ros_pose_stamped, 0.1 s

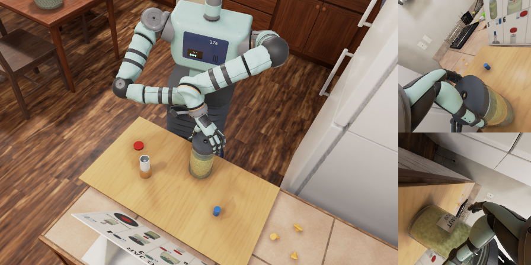R 435 107 1027, 91 0 -41, 0 100 0, 81, tips 13 -26 93, 18 101 97, 3 105 96. L 490 105 1108, 0 1 -100, -47 -88 -1, 81, tips 13 10 103, 18 -91 102, 2 -91 103. Base. Camera 1126 164 1930, -63 -8 -77, -24 97 10
right_pose: {position: {x: 0.4347, y: 0.1072, z: 1.0266}, orientation: {x: -0.002, y: 0.838, z: 0.000, w: 0.545}}
right_gripper: {position: 0.0806}
right_thumb: {thumb_x: 0.0125, thumb_y: -0.0264, thumb_z: 0.0933}
right_index: {index_x: 0.0177, index_y: 0.1013, index_z: 0.0971}
right_middle: {middle_x: 0.0034, middle_y: 0.1049, middle_z: 0.0956}
left_pose: {position: {x: 0.4896, y: 0.1053, z: 1.1080}, orientation: {x: -0.970, y: 0.241, z: 0.002, w: 0.007}}
left_gripper: {position: 0.0806}
left_thumb: {thumb_x: 0.0128, thumb_y: 0.0096, thumb_z: 0.1033}
left_index: {index_x: 0.0180, index_y: -0.0908, index_z: 0.1022}
left_middle: {middle_x: 0.0023, middle_y: -0.0907, middle_z: 0.1034}
base: {forward: 0.0000, left: 0.0000, turn_left: 0.000}

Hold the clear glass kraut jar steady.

right_pose: {position: {x: 0.4631, y: 0.1074, z: 1.0140}, orientation: {x: -0.003, y: 0.839, z: 0.001, w: 0.545}}
right_thumb: {thumb_x: 0.0123, thumb_y: -0.0259, thumb_z: 0.0947}
right_index: {index_x: 0.0178, index_y: 0.1005, index_z: 0.0977}
right_middle: {middle_x: 0.0034, middle_y: 0.1009, middle_z: 0.0987}
left_pose: {position: {x: 0.4896, y: 0.1054, z: 1.0984}, orientation: {x: -0.970, y: 0.241, z: 0.002, w: 0.008}}
left_gripper: {position: 0.0730}
left_thumb: {thumb_x: 0.0123, thumb_y: -0.0033, thumb_z: 0.1059}
left_index: {index_x: 0.0174, index_y: -0.0848, index_z: 0.1040}
left_middle: {middle_x: 0.0029, middle_y: -0.0834, middle_z: 0.1043}
